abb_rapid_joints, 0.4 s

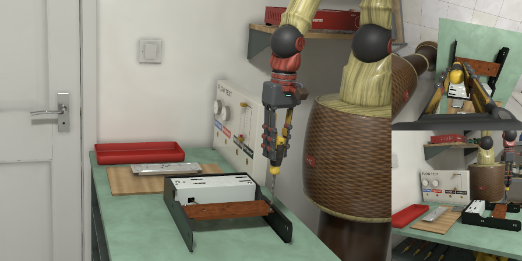R joints -29 3 43 103 1 32 106, 430 223 229, 0 1 -100, 98 20 0, 31. Torso joints 418. Camera 976 1344 620, -27 -92 -27, -96 26 5
MoveAbsJ [-28.8,2.8,42.9,102.6,0.9,31.5,106.5], vmax, fine, tool0;
g_MoveTo 30.7;
Set_torso [417.5];

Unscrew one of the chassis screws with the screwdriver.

MoveAbsJ [-28.8,3.5,43.0,102.1,0.6,31.7,58.3], vmax, fine, tool0;
g_MoveTo 21.7;
